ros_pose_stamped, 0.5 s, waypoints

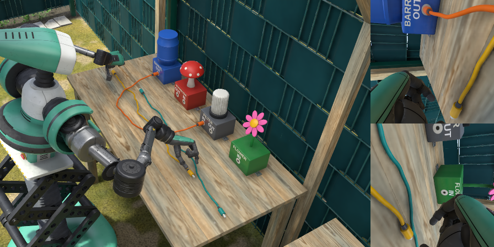R 433 -442 59, -8 -69 -72, 99 -11 0, 21, tips 15 22 124, 15 73 125, 6 43 74, -10 40 66, -21 39 60. L 577 341 55, 17 68 -71, -97 24 -1, 22, tips 15 -21 124, 15 -73 125, 6 -43 74, -10 -40 66, -21 -39 60. Base. Camera -359 -1239 1235, 52 55 -65, 76 -65 5
right_pose: {position: {x: 0.4331, y: -0.4417, z: 0.0593}, orientation: {x: 0.690, y: 0.618, z: -0.282, w: 0.250}}
right_gripper: {position: 0.0213}
right_thumb: {thumb_x: 0.0155, thumb_y: 0.0217, thumb_z: 0.1243}
right_index: {index_x: 0.0152, index_y: 0.0727, index_z: 0.1254}
right_middle: {middle_x: 0.0060, middle_y: 0.0433, middle_z: 0.0743}
right_ring: {ring_x: -0.0096, ring_y: 0.0398, ring_z: 0.0662}
right_little: {little_x: -0.0210, little_y: 0.0387, little_z: 0.0599}
left_pose: {position: {x: 0.5774, y: 0.3406, z: 0.0551}, orientation: {x: -0.574, y: 0.726, z: 0.230, w: 0.300}}
left_gripper: {position: 0.0221}
left_thumb: {thumb_x: 0.0154, thumb_y: -0.0211, thumb_z: 0.1243}
left_index: {index_x: 0.0151, index_y: -0.0729, index_z: 0.1254}
left_middle: {middle_x: 0.0059, middle_y: -0.0434, middle_z: 0.0737}
left_ring: {ring_x: -0.0098, ring_y: -0.0403, ring_z: 0.0659}
left_little: {little_x: -0.0215, little_y: -0.0392, little_z: 0.0597}
base: {forward: 0.0000, left: 0.0000, turn_left: 0.000}

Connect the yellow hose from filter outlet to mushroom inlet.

right_pose: {position: {x: 0.4322, y: -0.4401, z: 0.0382}, orientation: {x: 0.692, y: 0.616, z: -0.284, w: 0.248}}
right_gripper: {position: 0.0104}
right_thumb: {thumb_x: 0.0155, thumb_y: 0.0270, thumb_z: 0.1233}
right_index: {index_x: 0.0157, index_y: 0.0662, index_z: 0.1244}
right_middle: {middle_x: 0.0057, middle_y: 0.0434, middle_z: 0.0738}
right_ring: {ring_x: -0.0096, ring_y: 0.0408, ring_z: 0.0657}
right_little: {little_x: -0.0210, little_y: 0.0397, little_z: 0.0589}
left_pose: {position: {x: 0.5760, y: 0.3419, z: 0.0353}, orientation: {x: -0.588, y: 0.716, z: 0.236, w: 0.295}}
left_gripper: {position: 0.0110}
left_thumb: {thumb_x: 0.0154, thumb_y: -0.0264, thumb_z: 0.1238}
left_index: {index_x: 0.0156, index_y: -0.0670, index_z: 0.1249}
left_middle: {middle_x: 0.0058, middle_y: -0.0437, middle_z: 0.0741}
left_ring: {ring_x: -0.0098, ring_y: -0.0403, ring_z: 0.0654}
left_little: {little_x: -0.0210, little_y: -0.0395, little_z: 0.0596}
base: {forward: 0.0002, left: -0.0001, turn_left: 0.000}
